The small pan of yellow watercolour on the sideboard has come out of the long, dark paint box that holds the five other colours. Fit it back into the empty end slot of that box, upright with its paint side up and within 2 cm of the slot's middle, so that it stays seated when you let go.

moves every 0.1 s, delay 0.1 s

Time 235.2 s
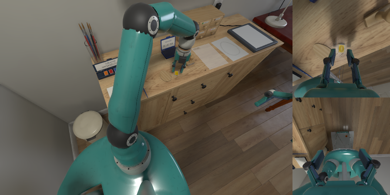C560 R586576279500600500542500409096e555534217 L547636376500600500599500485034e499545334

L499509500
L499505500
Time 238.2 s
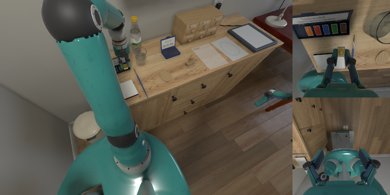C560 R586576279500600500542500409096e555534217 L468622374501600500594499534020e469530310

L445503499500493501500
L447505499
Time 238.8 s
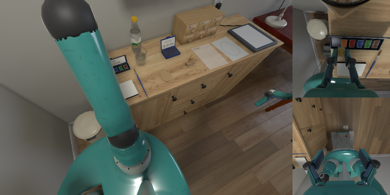C560 R586576279500600500542500409096e555534217 L438626373501600500591499542020e464533316

L495502500
hold
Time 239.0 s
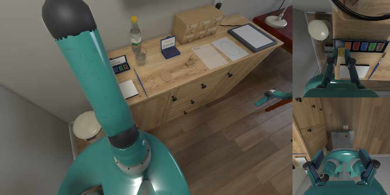C560 R586576279500600500542500409096e555534217 L436627373500600500591500542020e464534317

hold
hold
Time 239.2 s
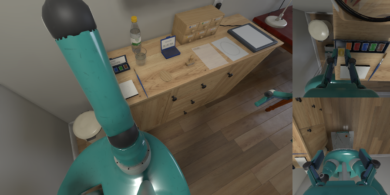C560 R586576279500600500542500409096e555534217 L436627373500600500591500542020e464534317

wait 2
L500510501
L501520501499500500500
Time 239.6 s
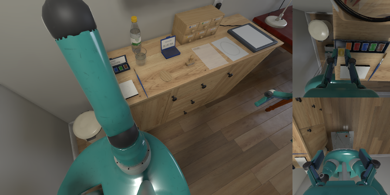C560 R586576279500600500542500409096e555534217 L436628373500600501591500542020e464534318

L501520501
L500514500
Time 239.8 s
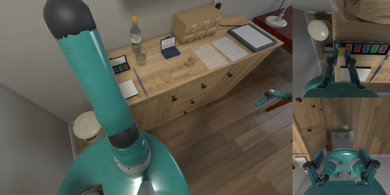C560 R586576279500600500542500409096e555534217 L436633373500600499591500542020e463536320

L500508499
L499505500
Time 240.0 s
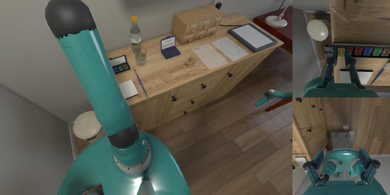C560 R586576279500600500542500409096e555534217 L436636373500600499591500542020e462536321

hold
L500500500
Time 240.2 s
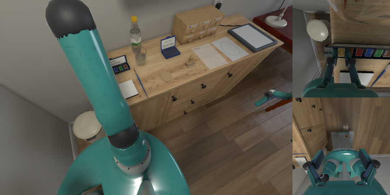C560 R586576279500600500542500409096e555534217 L436637373500600499591500542020e462537321

hold
hold
L500499500500501500510
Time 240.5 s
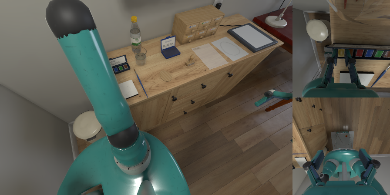C560 R586576279500600500542500409096e555534217 L436637373500600500591500542020e462537321

L500499500500501500504
L500499500500500500500
